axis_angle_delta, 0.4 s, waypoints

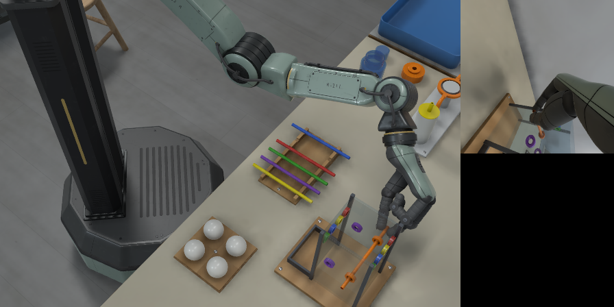R 579 -589 887, -53 -49 -69, 68 -73 0, 0, tips 19 44 149, 22 67 151, 8 52 85, -13 49 76. Base. Camera 217 -1129 1903, 5 59 -80, 100 -9 -1

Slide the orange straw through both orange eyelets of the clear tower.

position: -0.5 -0.5 0.0; thumb: 0.0 0.2 -0.1; index: 0.0 -0.3 -0.1; middle: 0.0 0.0 0.1; ring: 0.0 0.0 0.0
base: 0.0 0.0 0.0
